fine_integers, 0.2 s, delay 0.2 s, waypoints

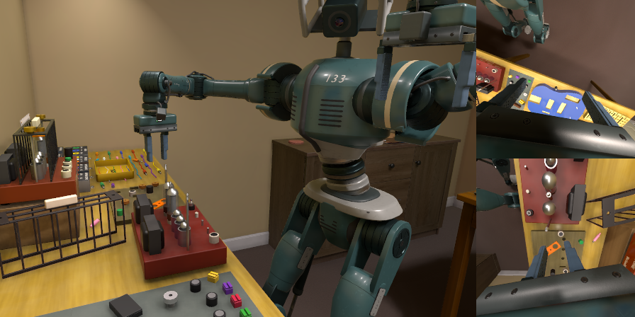R 433 -301 194, 0 1 -100, 100 7 0, 33. L 252 332 408, 0 0 -100, 0 100 0, 110. Base. Camera 767 612 437, -54 -80 -25, -83 56 2
43258,-30138,19431,-21388,-22932,-27,3337,25204,33182,40850,-25,31393,-21,11000,0,0,0

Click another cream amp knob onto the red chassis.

44838,-33392,11285,-21599,-22803,-1,3337,25217,33191,40837,-26,31398,-11,11000,-1,1,-4
